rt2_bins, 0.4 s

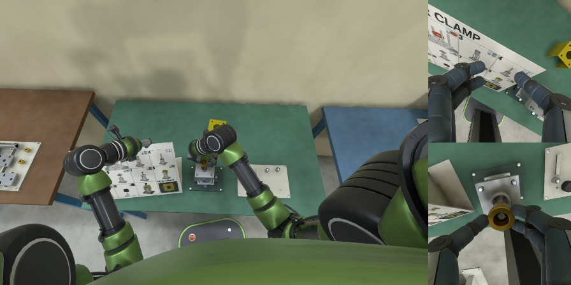R 390 -22 244, 0 -2 -100, -32 -95 2, 28, tips 0 -22 145, 12 23 146, -12 22 146. L 443 203 341, 40 -2 -92, 29 -95 14, 39, tips 0 29 146, 12 -27 146, -12 -28 146. Base. Camera 94 -11 1001, 44 -8 -89, -19 -98 0

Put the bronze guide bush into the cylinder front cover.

0 128 128 106 128 128 128 229 128 128 128 128 128 128 128 128 128 128 128 128 128 128 128 174 128 128 128 128 128 128 128 128 128 128 128 128
